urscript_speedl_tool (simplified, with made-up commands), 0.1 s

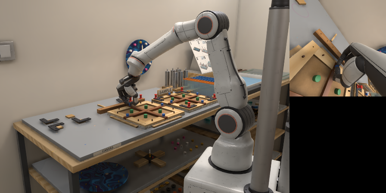R -78 429 1399, 24 95 18, -68 4 73, 0, tips 24 52 153, 26 80 156, 9 64 89, -14 61 79, -32 59 72. Base. Camera 1312, 0 26 96, 100 1 0

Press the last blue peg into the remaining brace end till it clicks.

speedl(in_tool([0.002, -0.006, 0.012, 0.00, 0.00, 0.00]), a=5)
rq_move(255)
set_thumb([0.000, 0.000, 0.000])
set_index([0.000, 0.000, 0.000])
set_middle([0.000, 0.000, 0.000])
set_ring([0.000, 0.000, 0.000])
set_little([0.000, 0.000, 0.000])
set_base([0.000, 0.000, 0.00])
